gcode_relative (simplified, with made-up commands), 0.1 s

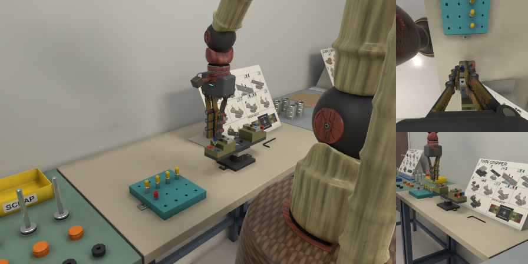R 427 -204 157, 1 1 -100, 98 -18 1, 11. Camera -35 507 504, 55 -74 -38, -80 -60 1

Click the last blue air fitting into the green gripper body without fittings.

G91 G1 X-0.5 Y-2.3 Z-5.9 A0.0 B0.0 C0.0 S0.2
